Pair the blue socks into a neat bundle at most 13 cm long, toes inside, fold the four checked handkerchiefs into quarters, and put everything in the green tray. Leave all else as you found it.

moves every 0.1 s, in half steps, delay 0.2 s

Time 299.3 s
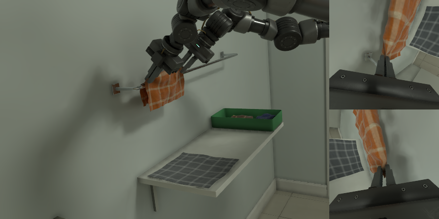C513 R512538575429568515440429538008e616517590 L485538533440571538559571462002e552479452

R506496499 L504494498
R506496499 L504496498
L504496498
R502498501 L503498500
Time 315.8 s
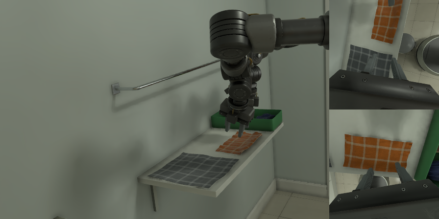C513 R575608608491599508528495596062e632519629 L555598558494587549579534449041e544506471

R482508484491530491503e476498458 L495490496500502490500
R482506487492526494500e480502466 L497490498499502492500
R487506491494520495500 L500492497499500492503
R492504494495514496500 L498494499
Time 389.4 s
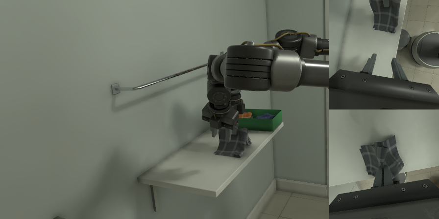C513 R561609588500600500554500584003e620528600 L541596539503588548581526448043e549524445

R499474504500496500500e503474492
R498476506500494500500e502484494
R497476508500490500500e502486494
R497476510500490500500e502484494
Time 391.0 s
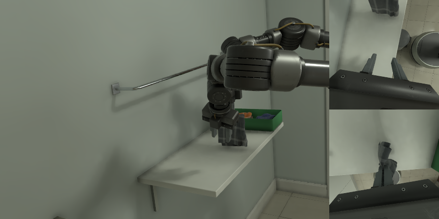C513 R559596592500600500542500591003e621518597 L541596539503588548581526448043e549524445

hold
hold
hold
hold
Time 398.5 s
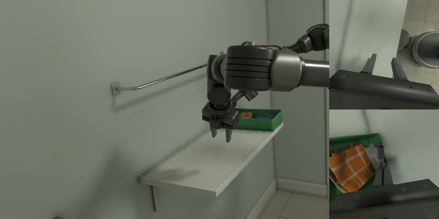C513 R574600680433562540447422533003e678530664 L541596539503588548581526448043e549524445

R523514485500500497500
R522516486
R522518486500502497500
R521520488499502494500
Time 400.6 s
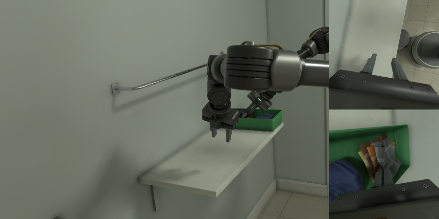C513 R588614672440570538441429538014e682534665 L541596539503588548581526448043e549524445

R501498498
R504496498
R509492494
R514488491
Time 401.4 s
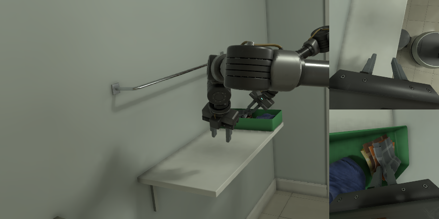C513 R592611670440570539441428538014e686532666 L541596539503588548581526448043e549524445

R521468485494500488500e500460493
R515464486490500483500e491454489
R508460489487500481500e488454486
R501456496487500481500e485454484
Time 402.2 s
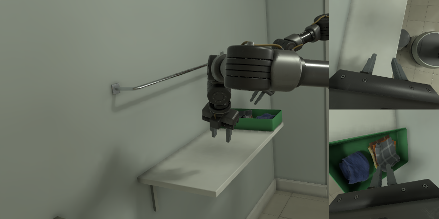C513 R597596665454584529429445545014e683516662 L541596539503588548581526448043e549524445

hold
R499500502
hold
R496500502500500500497
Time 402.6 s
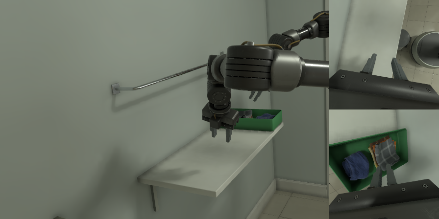C513 R597595665456585528428447546014e683515662 L541595539503588548581526447043e549524445

R490504510
R481508519500502497500
R471512526499502494500
R465516531499502494495
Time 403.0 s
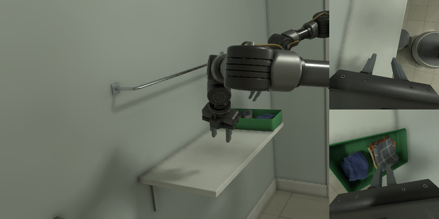C513 R595595666456585528428448546011e681516661 L541595539503588548581526448043e549524445

R460520535500502493500
R460522538499502492495
R457522538499502492500
R457526538499502492500e443514473
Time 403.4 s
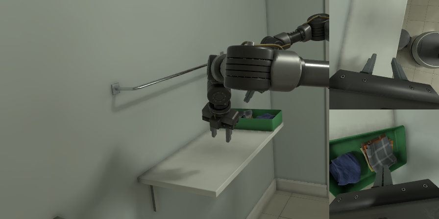C513 R588599673461588528426452547000e671519658 L541596539503588548581526448043e549524445

R457530538500502493500
R460530538500502493500
R466536532499502492500
R474538528
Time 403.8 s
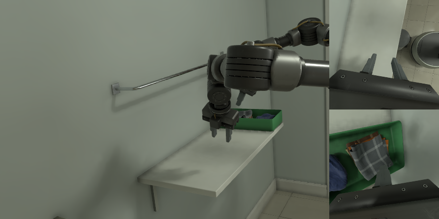C513 R579605681466590528424457549000e659524653 L541596539503588548581526448043e549524445

R485538521
R492534514
R497526510
R498518506
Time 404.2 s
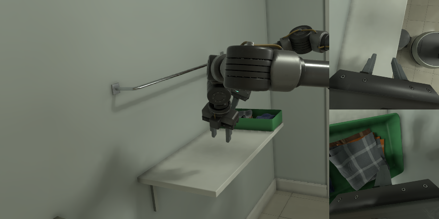C513 R574612686470591527423460549000e652531649 L541596539503588548581526448043e549524445

R500512503
R500510503
R502512504
R502516504
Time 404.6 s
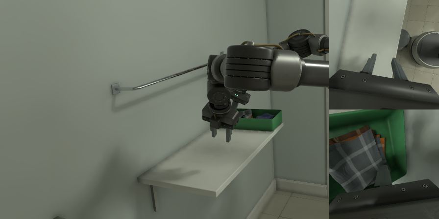C513 R574616687470591528423459549000e651534649 L541596539503588548581526448043e549524445

R504518505
R502518507
R502518507
R502516504
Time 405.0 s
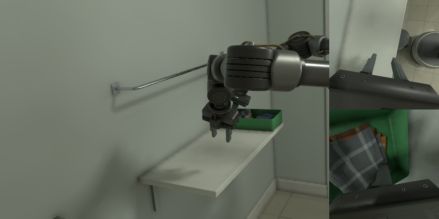C513 R574619688469591528423459549000e651536649 L541596539503588548581526448043e549524445

R502512501
R502508501
hold
R500498500
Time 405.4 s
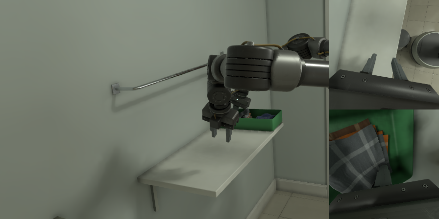C513 R575622689469591528423459549000e651538649 L541595538503588548581526448043e549524445

R500488500
R501474498
R505462496
R511454491500500497500
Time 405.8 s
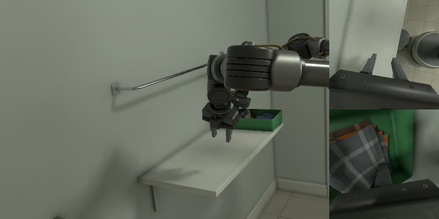C513 R575620689469591528423459549000e651536649 L541596539503588548581526448043e549524445

R519448484498500496500
R528454476498500496500
R538466471498500496500e535456516
R544486470
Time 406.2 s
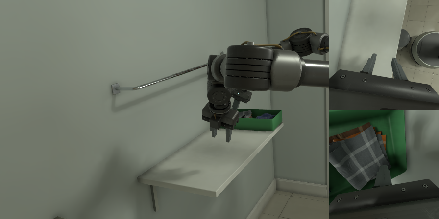C513 R577612687471592527423460550000e654531650 L541596539503588548581526448043e549524445

R548504471
R542520476498500499500
R528528488
R514530498
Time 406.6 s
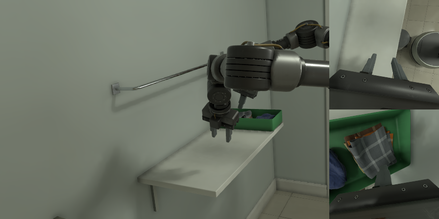C513 R586609681472592527422462550000e664524656 L541596539503588548581526448043e549524445

R506528499
R504520501
R502512501
R503510502
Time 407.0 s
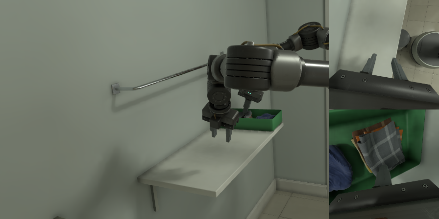C513 R589615680472593526422463550000e665527657 L541596539503588548581526448043e549524445

R502514501e504520505
R503518502e507524508
R502518504
R503518502
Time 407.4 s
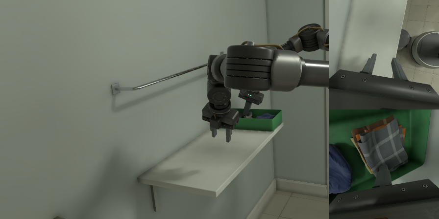C513 R590617680472593526422463550000e666531658 L541596538503588548581526448043e549525445

R502518501
R502516501
R502510501
R502506501
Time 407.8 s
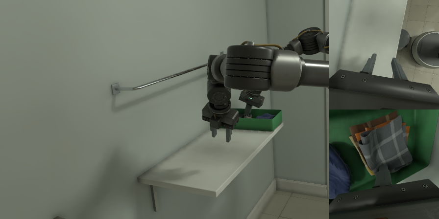C513 R590621681472593526422463550000e666533658 L541595539503588548581526448043e549524445

hold
hold
hold
hold
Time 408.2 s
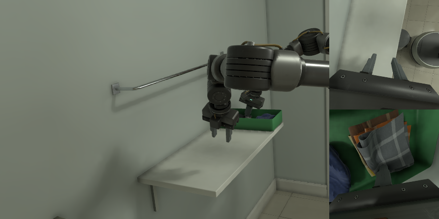C513 R590622681472592526422463550000e666533659 L541595539503588548581526448043e549524445

R500490500
R501476498
R504460495
R507450490499500502510
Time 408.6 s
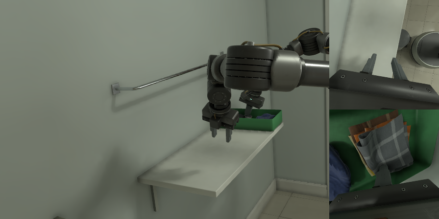C513 R590621681472593526422463550000e666533659 L541596539503588548581526448043e549524445

R509440481498498506508
R513438472499498509513
R516438465500496510500e545460510
R519440457500496510514
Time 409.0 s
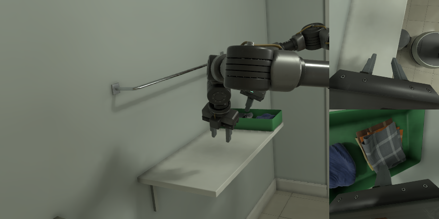C513 R592610678470592525423461550004e670528660 L541596539503588548581526448043e549524445

R520446453500498510500
R516450450499498509510
R516456450501498506500
R516460447502500504510
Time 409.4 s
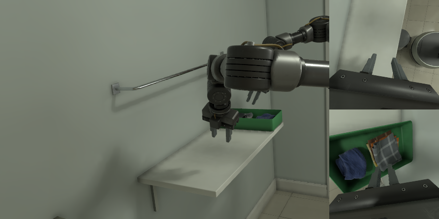C513 R596597668462589525425455548030e680519662 L541596539503588548581526448043e549524445

R515462442
R512464439500500503507
R510470443502500504500e497468488
R511478451502500501503
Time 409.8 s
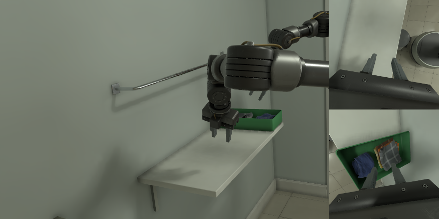C513 R599590658460588526426452547046e682515661 L541596539503588548581526448043e549524445

R507484463502500501500
R504490474
hold
hold
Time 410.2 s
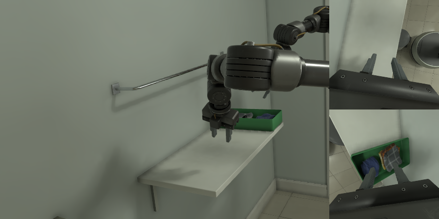C513 R601586648458587527427450547050e680509658 L541596539503588548581526448043e549524445

R500500500
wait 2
R503496492500500500506 L504494495500500503507
R509492484500500500517 L509488491501500506520
R515486476 L513480485501498506500
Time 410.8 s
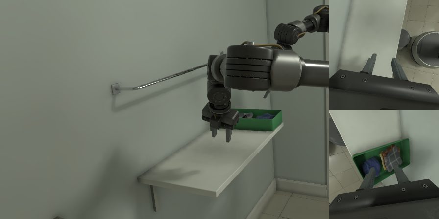C513 R601585648458587527427450547050e680509658 L541596539503588548581526448043e549524445

R518482469500500503519 L519474481501498508535
R521478461 L520468480500498510500
R523478458502500501515 L522466476502498511540
R523478458502500501500e499458477 L522466476502498511540
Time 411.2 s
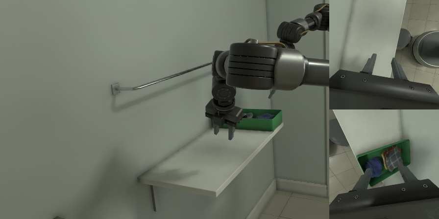C513 R604582642457586527428449547082e680506657 L544591535498587549580531449044e550522440

R523476458502500501510e501448471 L522466474502498511539e516476475
R523478462502500501500e502454474 L519468477500498510500
R519482467502500501504e499468482 L517474483501498508515
R514490478e499480487 L513482489501500506500
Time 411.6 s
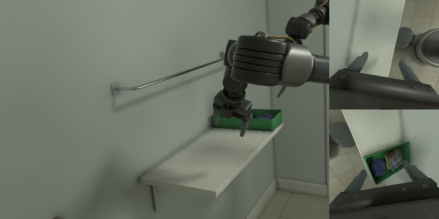C513 R608578634456585528428448546106e680497652 L548584530490586549578538450102e554517435

R508494486 L508488493499500504500
R503496492 L504494495
hold
hold
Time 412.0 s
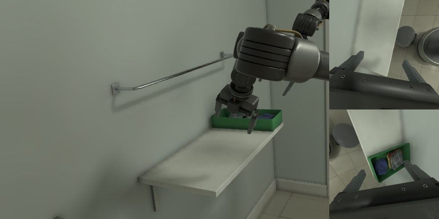C513 R611576629456585529429447546110e680494650 L551581528486586550577541451110e555516433

L500500500
hold
hold
hold
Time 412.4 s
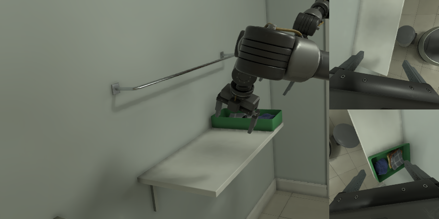C513 R611575629456585529428447546110e680494650 L551581528486586549577541451110e555516433

hold
hold
hold
hold
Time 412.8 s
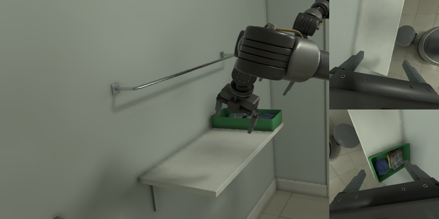C513 R611575629456585529428447546110e680494650 L551580528486586549577541451110e555516433

hold
hold
hold
hold
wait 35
done
